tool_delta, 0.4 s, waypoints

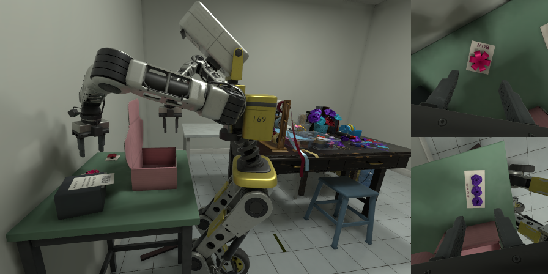R -168 225 924, 0 100 0, 99 0 15, 44. L -432 259 686, -15 98 9, 51 0 86, 62. Base. Camera 1169, 1 26 96, 100 -4 0

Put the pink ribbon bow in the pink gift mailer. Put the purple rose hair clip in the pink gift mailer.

R499496534501500523500 L500500499500500500500 B500500500
